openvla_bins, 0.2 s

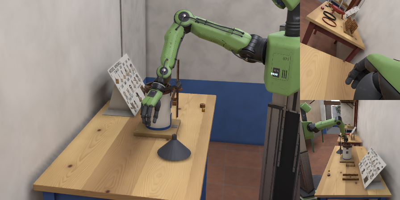R 5 94 1729, -7 97 23, -54 16 -83, 39, tips 15 20 124, 23 74 125, 7 73 125, -10 40 66. Base. Camera 1643, 0 -94 -34

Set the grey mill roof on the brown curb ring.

154 140 137 128 144 139 103 128 128 128 128 128 128 128 128 128 128 128 128 128 128 128
